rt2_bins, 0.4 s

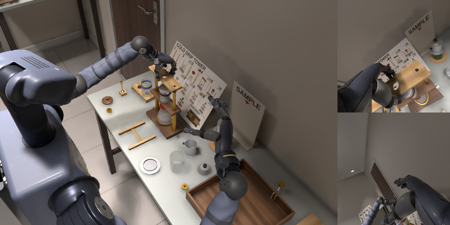R 470 -98 571, -24 97 -5, 87 24 43, 96, tips 15 -12 123, 21 106 124, 4 106 125, -13 107 122, -28 104 102. L 621 369 314, 0 0 -100, -100 -2 0, 50, tips 16 -14 125, 24 -79 125, 7 -79 125, -10 -43 56, -22 -42 51. Base. Camera 70 -591 1251, 35 59 -73, 86 -51 0

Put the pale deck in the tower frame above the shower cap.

0 128 128 128 128 128 128 0 128 128 128 128 128 128 128 128 128 128 128 128 128 128 128 128 128 121 128 128 128 162 128 128 128 128 128 128 128 128 128 128 128 128 128 128 128 128 128 128
